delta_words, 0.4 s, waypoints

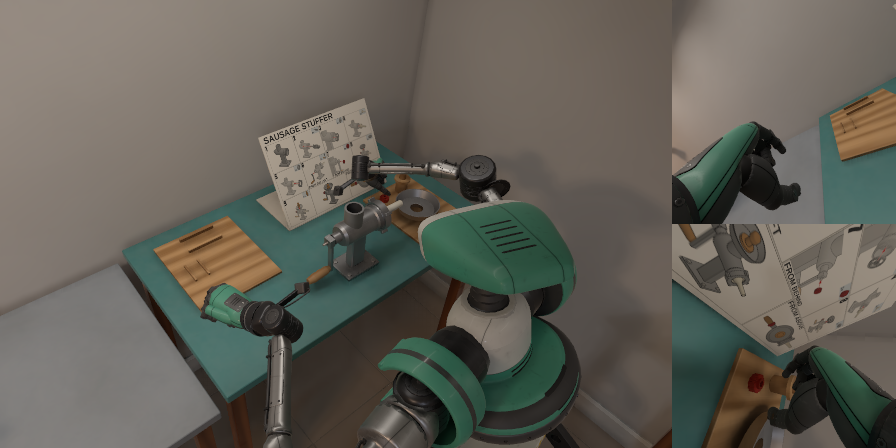R 202 998 1299, 66 74 12, -21 4 98, 30, tips 15 16 124, 15 78 125, 6 43 74, -10 40 66, -21 39 60. L -211 873 676, -41 87 28, 73 49 -47, 31, tips 15 -15 124, 15 -79 125, 6 -44 74, -10 -41 66, -21 -39 59. Base. Camera 1070, 3 67 74, 100 -4 0

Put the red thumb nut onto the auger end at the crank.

R left 1 down 49 away 5 tipaway 2 cw 1 tipright 2 open 1t500501500i500499500m500500501r501500500l501500500 L up 1t500500500i500500500m500500500r500500500l500500499 B500500500
